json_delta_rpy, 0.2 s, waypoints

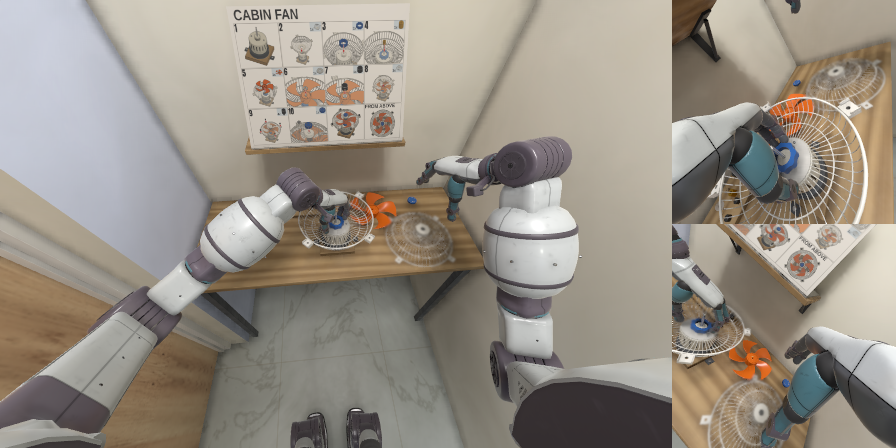R 579 -338 277, 12 -2 -99, 95 28 10, 119, tips 21 -14 152, 30 130 154, 6 130 155. L 632 -46 130, 0 1 -100, -72 69 0, 66, tips 21 -16 153, 34 -102 154, 9 -103 154. Base. Head -5 51. Camera 142 -8 731, 62 -6 -78, -9 -100 0

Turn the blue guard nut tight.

{"right": {"position": {"x": -0.5, "y": 0.8, "z": 0.5}, "rotation": {"roll": 0.0, "pitch": -0.1, "yaw": 0.4}, "thumb": {"thumb_x": -0.1, "thumb_y": 0.1, "thumb_z": 0.0}, "index": {"index_x": 0.1, "index_y": 0.0, "index_z": 0.0}, "middle": {"middle_x": -0.1, "middle_y": 0.0, "middle_z": 0.0}}, "left": {"position": {"x": -21.2, "y": -13.4, "z": -0.6}, "rotation": {"roll": -0.1, "pitch": 0.2, "yaw": -2.6}, "grip": 0.53, "thumb": {"thumb_x": 0.3, "thumb_y": -0.4, "thumb_z": -0.1}, "index": {"index_x": 0.7, "index_y": 6.2, "index_z": -0.1}, "middle": {"middle_x": 0.2, "middle_y": 2.1, "middle_z": -0.3}}, "base": {"forward": 0.0, "left": 0.2, "turn_left": 0.0}, "head": {"pan": 0.1, "tilt": 0.0}}
